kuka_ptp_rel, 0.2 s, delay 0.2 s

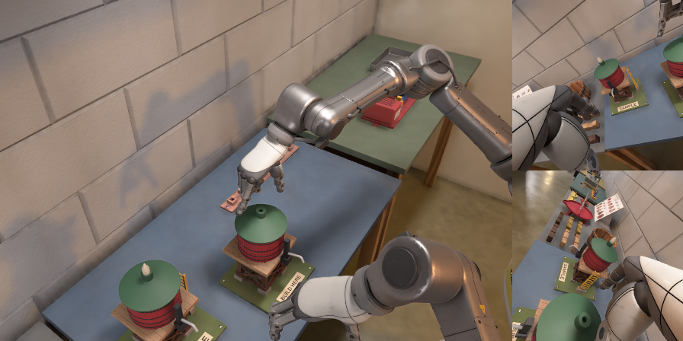R joints 120 45 -97 82 119 -50 10, 724 -9 285, 1 0 -100, 66 75 1, 72, tips 9 -10 133, 16 109 135, 7 47 82, -11 43 74. L joints 88 85 -45 124 90 -92 61, 556 302 330, 0 0 -100, -100 0 0, 104, tips 9 10 133, 25 -112 135, 6 -113 135, -11 -113 131. Torso joints 515. Base. Camera 558 683 969, 19 -74 -64, -97 -24 -1

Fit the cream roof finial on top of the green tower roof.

R: PTP_REL {A1 -0.72, A2 2.23, A3 0.24, A4 0.94, A5 -0.23, A6 -0.49, A7 -0.88}
R: GRIP(60.3)
R: SET_thumb({thumb_x 1.0, thumb_y 7.2, thumb_z 0.0})
R: SET_index({index_x -0.1, index_y -7.8, index_z 0.0})
L: PTP_REL {A1 0.06, A2 -0.07, A3 -0.01, A4 0.01, A5 -0.01, A6 -0.07, A7 0.06}
